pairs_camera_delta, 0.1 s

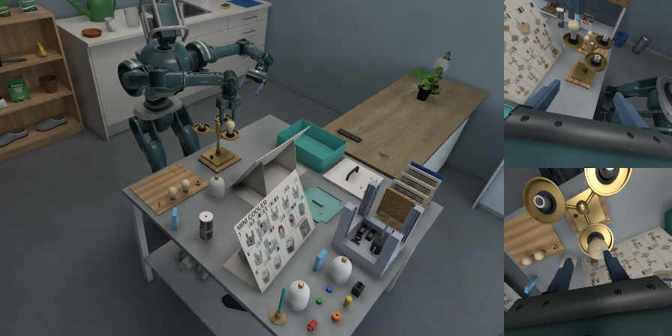R -116 -231 1674, -9 77 63, 80 -32 51, 56. L -19 -423 1909, -48 85 -20, -84 -39 37, 99. Base. Camera 1193, 8 -77 -63

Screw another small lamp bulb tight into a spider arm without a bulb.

R: position x=-32 y=+15 z=-36 rotation rx=+1.5 ry=-10.5 rz=-8.5 | L: position x=+0 y=+0 z=-1 rotation rx=+0.1 ry=+0.0 rz=+0.0 | base forward=+0 left=+0 turn_left=+0.0
